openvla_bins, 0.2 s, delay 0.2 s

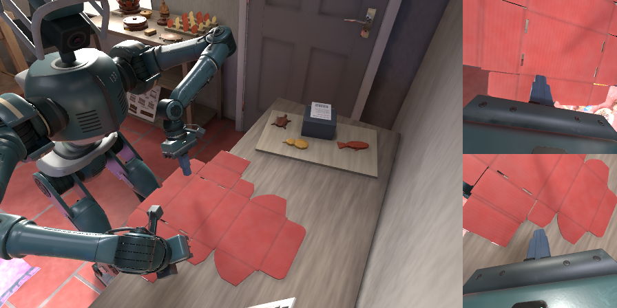R -121 245 727, 23 34 91, 92 -38 -9, 0. L -143 56 984, 18 89 41, -55 44 -71, 0. Base. Camera 742, 2 -75 -66

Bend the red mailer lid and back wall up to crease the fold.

140 128 124 166 148 153 0 125 137 135 128 128 128 1 128 128 128
